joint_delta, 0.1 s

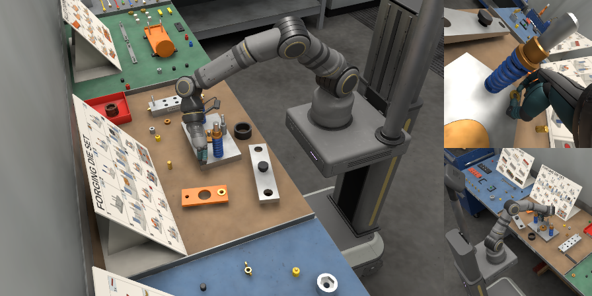R joints -14 39 -28 87 62 72 -117, 523 57 26, 0 4 -100, 19 98 4, 10, tips 14 23 91, 15 54 92, 5 37 56. Torso joints 519. Base. Camera 692 847 825, -20 -70 -69, -94 33 -5

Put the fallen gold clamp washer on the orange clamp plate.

R498487497499492508511490t500503498i501495497m500501498 B500500500
